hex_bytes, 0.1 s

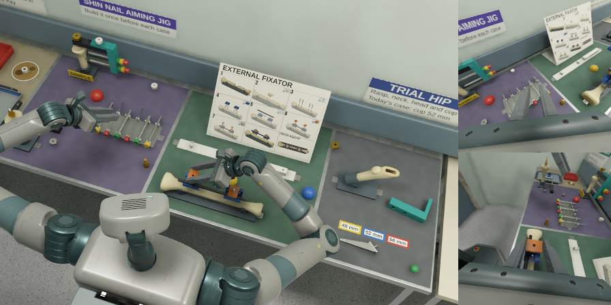R -37 1484 896, -73 65 22, 28 -1 96, 43. L -323 1402 1078, 54 64 54, 71 0 -71, 25. Base. Camera 1635, 5 83 55, 100 -6 0

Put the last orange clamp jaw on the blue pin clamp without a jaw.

7D6803825800800800BDC800800800800800800CEF800800800
